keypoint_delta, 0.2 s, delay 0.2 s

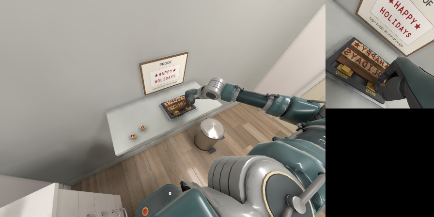R 155 490 442, 0 100 0, -46 0 89, 0, tips 15 41 124, 17 52 125, 7 43 73, -10 40 65, -21 39 59. Camera 1385, 0 77 64, 100 0 0

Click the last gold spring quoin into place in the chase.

R501510500t500507498i501493498m500500496r500500496l500501496
